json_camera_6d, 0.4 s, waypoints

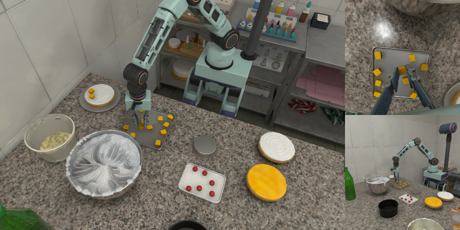R -137 40 1064, -3 65 76, -100 0 -4, 23. Base. Camera 1784, 3 -65 -76
{"arm": {"position": [-0.137, 0.040, 1.064], "rotation": [0.020, 0.763, -0.646, -0.999, -0.004, -0.037], "gripper": 0.023}, "base": [0.000, 0.000, 0.000]}

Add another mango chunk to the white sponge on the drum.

{"arm": {"position": [-0.226, -0.026, 1.101], "rotation": [-0.391, 0.692, -0.607, -0.920, -0.321, 0.227], "gripper": 0.022}, "base": [0.000, 0.000, 0.000]}
